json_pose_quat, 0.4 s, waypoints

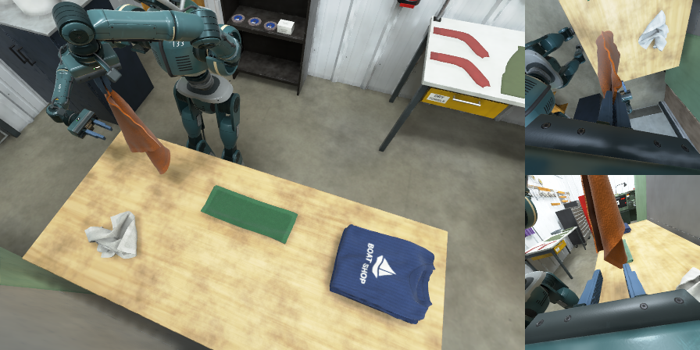R 464 -165 1098, -2 98 -21, 100 1 -1, 37. L 477 65 1420, -4 -30 -95, 86 -50 12, 3. Base. Camera 835 686 1936, -43 -19 -88, -35 93 -3
{"right": {"position": [0.464, -0.165, 1.098], "rotation": [0.451, -0.549, -0.551, -0.438], "gripper": 0.037}, "left": {"position": [0.477, 0.065, 1.420], "rotation": [0.123, 0.861, 0.485, -0.091], "gripper": 0.003}, "base": [0.000, 0.000, 0.000]}

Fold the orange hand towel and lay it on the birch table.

{"right": {"position": [0.429, -0.122, 1.101], "rotation": [0.453, -0.547, -0.549, -0.440], "gripper": 0.034}, "left": {"position": [0.476, 0.065, 1.420], "rotation": [0.124, 0.859, 0.488, -0.090], "gripper": 0.000}}
